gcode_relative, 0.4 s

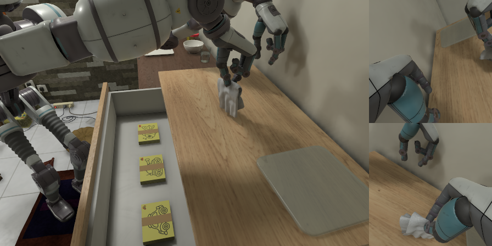R 911 263 1070, -4 3 -100, 70 72 0, 0, tips 22 49 152, 25 68 154, 9 56 79. L 938 481 1079, 1 0 -100, -93 35 0, 22, tips 21 -28 153, 22 -88 155, 9 -54 93. Camera 1126 -306 1377, -44 65 -62, 83 56 1

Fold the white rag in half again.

T1 G91 G1 X0.1 Y0.3 Z0.3
